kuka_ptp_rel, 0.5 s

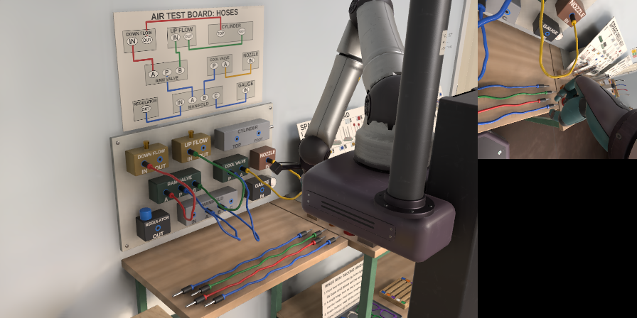R joints 44 65 23 121 39 -49 -43, 400 -188 988, -16 -11 -98, 77 -63 -6, 10, tips 15 29 124, 15 65 125, 6 44 74, -10 41 66, -21 40 59. Torso joints 965. Base. Camera -405 790 1604, 71 -61 -35, -66 -75 0

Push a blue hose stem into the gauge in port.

PTP_REL {A1 -7.48, A2 9.34, A3 -7.76, A4 -3.25, A5 -9.02, A6 -9.49, A7 -5.20}
